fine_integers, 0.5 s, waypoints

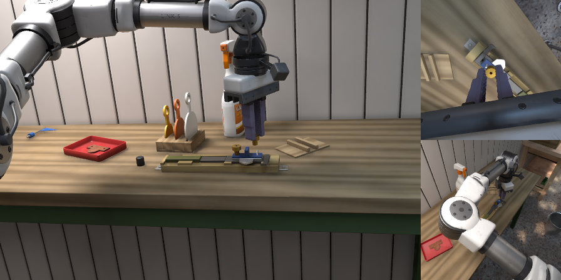R 727 144 85, 0 0 -100, -92 -40 0, 17. Base. Camera 342 -650 401, 32 88 -35, 92 -37 -9
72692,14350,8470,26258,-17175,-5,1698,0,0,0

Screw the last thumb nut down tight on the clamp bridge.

73307,15487,8176,28825,-12547,19,1110,-19,13,0
